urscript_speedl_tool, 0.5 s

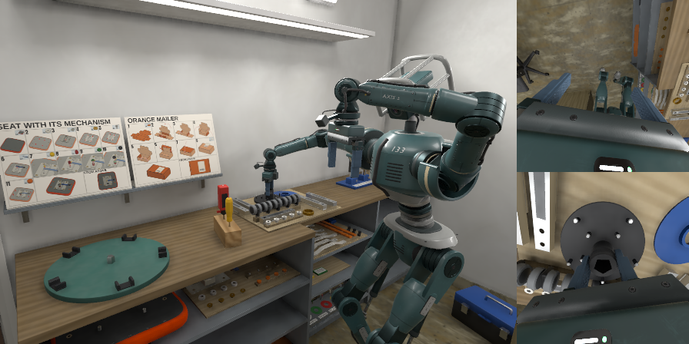R 65 535 1637, 1 100 0, 38 -1 93, 44. L 235 206 851, 0 100 0, -28 0 96, 110. Base. Camera 1408, 0 25 97, 100 -1 0

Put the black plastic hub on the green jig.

speedl(in_tool([0.001, -0.023, -0.162, 0.00, 0.00, 0.02]), a=5) # right
rq_move(177) # right
speedl(in_tool([0.000, 0.000, 0.000, 0.00, 0.00, 0.00]), a=5) # left
rq_move(0) # left
set_base([0.000, 0.000, 0.000])
